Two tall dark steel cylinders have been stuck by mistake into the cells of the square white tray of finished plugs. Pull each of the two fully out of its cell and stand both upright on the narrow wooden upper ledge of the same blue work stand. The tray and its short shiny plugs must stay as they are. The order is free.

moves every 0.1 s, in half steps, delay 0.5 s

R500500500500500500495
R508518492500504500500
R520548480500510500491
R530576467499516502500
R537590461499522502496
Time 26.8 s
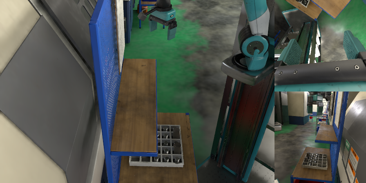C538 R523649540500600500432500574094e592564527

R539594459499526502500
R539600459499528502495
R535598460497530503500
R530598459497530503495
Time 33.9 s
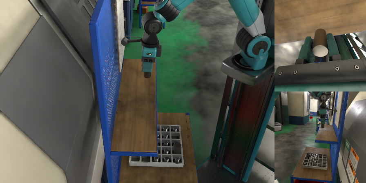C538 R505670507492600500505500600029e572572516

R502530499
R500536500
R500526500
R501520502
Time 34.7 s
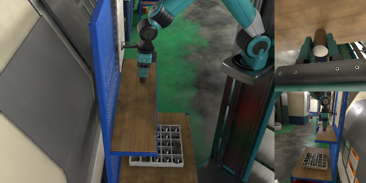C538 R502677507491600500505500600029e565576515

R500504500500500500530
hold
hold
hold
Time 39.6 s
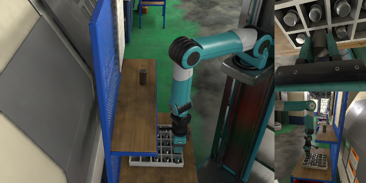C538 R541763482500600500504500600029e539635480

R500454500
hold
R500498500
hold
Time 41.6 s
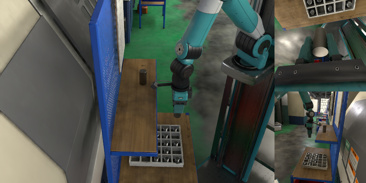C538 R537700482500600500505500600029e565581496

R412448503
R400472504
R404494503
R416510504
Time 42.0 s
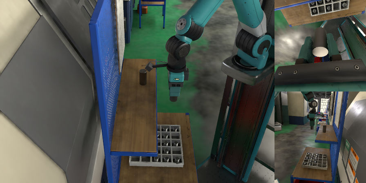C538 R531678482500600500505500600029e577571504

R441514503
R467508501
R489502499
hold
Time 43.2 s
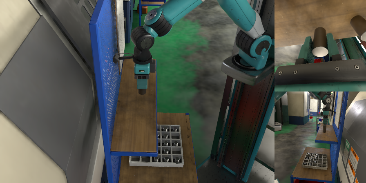C538 R501673483500600500505500600029e563580505

R500504500
hold
hold
R502506499500500500530
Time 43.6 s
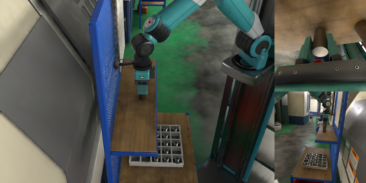C538 R501679483500600500505500600029e560582504

hold
R500504500
hold
R502482501
R508452500
R520424499
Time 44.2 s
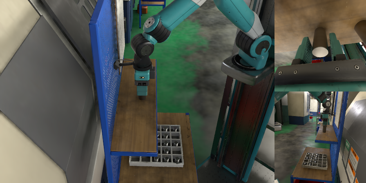C538 R501680483500600500505500600050e560582504

R534412497
R551414499
R567422496
R572438497
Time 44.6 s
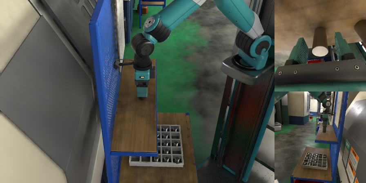C538 R502678483500600500505500600059e560582504

R562460498
R543478499
R522490498
hold
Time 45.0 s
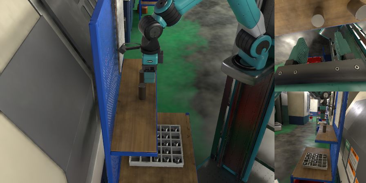C538 R510660482499600500505500600059e572574507

hold
hold
hold
hold
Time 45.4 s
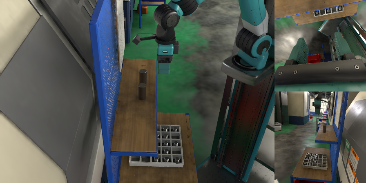C538 R521652482499600500505500600059e584567510

hold
hold
hold
hold
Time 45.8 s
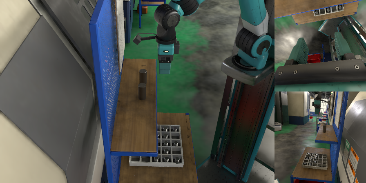C538 R521653482500600500505500600059e585567510

hold
hold
hold
hold
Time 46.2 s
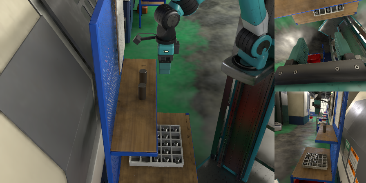C538 R521653482500600500505500600059e585567510

done
